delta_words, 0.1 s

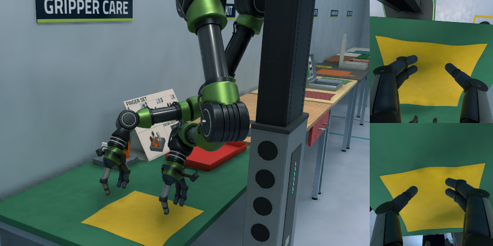R -224 621 1380, 1 100 0, 52 -1 86, 55, tips 0 -37 146, 12 36 146, -12 36 146. L -17 622 1257, 0 100 1, -51 1 -86, 55, tips 0 37 145, 12 -35 146, -12 -36 146. Base. Camera 697, 1 26 96, 100 -4 0

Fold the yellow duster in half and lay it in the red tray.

R down 4 away 1 open 1t500500500i500500500m500500500 L right 1 down 4 open 1t500500500i500500500 B500500500
